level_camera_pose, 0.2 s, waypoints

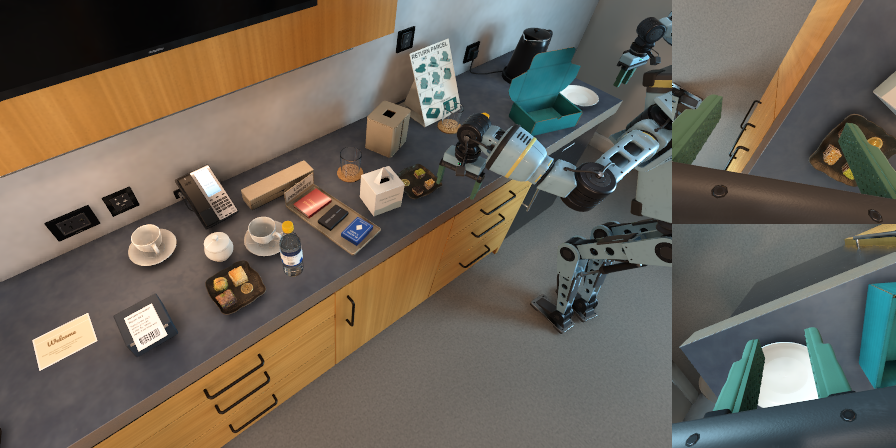R 1152 903 1513, 0 100 -1, -89 0 -46, 36. L 364 882 891, -1 100 -1, -80 0 60, 100. Base. Camera 1082, 0 76 65, 100 0 0
R788726628500600499411500454036 L591720473499600499420500560100 B500500500

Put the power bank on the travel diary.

B497522492
